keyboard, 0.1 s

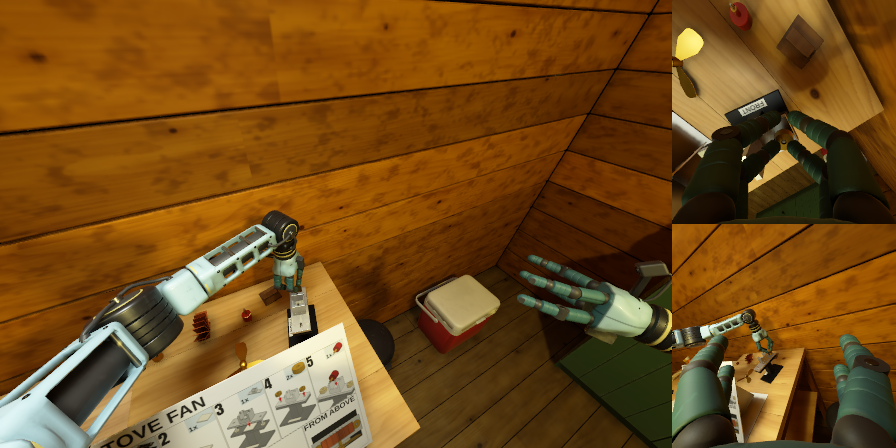R 353 344 275, -76 7 65, 62 37 69, 112, tips 19 -66 131, 19 66 131, -19 66 131, -19 -66 131. L -134 582 444, 0 100 1, 23 -1 97, 6, tips 19 11 132, 19 -11 131, -19 -11 131, -19 11 131. Base. Camera 714, 0 62 78, 100 0 0

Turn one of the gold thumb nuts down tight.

L> d2 f1 w3 e12
